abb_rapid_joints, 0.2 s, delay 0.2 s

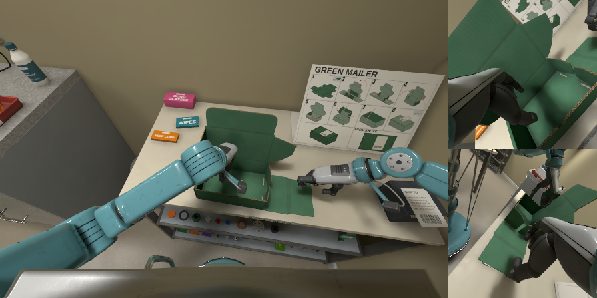R joints 20 69 -43 108 99 -45 -61, 352 -273 81, 2 8 -100, 27 96 9, 29, tips 16 17 107, 16 77 108, 6 44 74. L joints 31 12 -57 113 5 -87 42, 404 -10 115, 0 0 -100, -94 35 -1, 37, tips 15 -11 125, 15 -82 126, 6 -44 75. Torso joints 377. Base. Head 0 54. Camera 118 0 623, 58 0 -81, 0 -100 0
T_ROB_R: MoveAbsJ [19.9,69.3,-43.3,108.4,99.3,-45.3,-61.3], vmax, fine, tool0;
T_ROB_R: g_MoveTo 28.7;
T_ROB_R: Set_thumb [16.0,16.6,106.9];
T_ROB_R: Set_index [16.2,77.0,107.8];
T_ROB_R: Set_middle [6.2,43.5,74.1];
T_ROB_L: MoveAbsJ [30.9,11.7,-57.2,112.5,5.2,-87.5,41.6], vmax, fine, tool0;
T_ROB_L: g_MoveTo 37.4;
T_ROB_L: Set_thumb [15.3,-10.7,124.5];
T_ROB_L: Set_index [14.8,-82.4,125.7];
T_ROB_L: Set_middle [6.4,-43.9,74.7];
Set_torso [377.0];
Set_base [0.0,0.0,0.0];
Set_head [-0.1,54.5];

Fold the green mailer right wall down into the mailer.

T_ROB_R: MoveAbsJ [17.9,63.7,-43.8,98.0,101.6,-45.8,-72.0], vmax, fine, tool0;
T_ROB_R: g_MoveTo 28.9;
T_ROB_R: Set_thumb [15.9,16.4,106.8];
T_ROB_R: Set_index [15.4,77.4,107.1];
T_ROB_R: Set_middle [6.2,43.5,73.5];
T_ROB_L: g_MoveTo 37.3;
T_ROB_L: Set_thumb [15.4,-10.8,124.5];
T_ROB_L: Set_index [14.7,-82.6,125.7];
T_ROB_L: Set_middle [6.4,-43.9,74.9];
Set_base [-0.1,0.0,0.0];
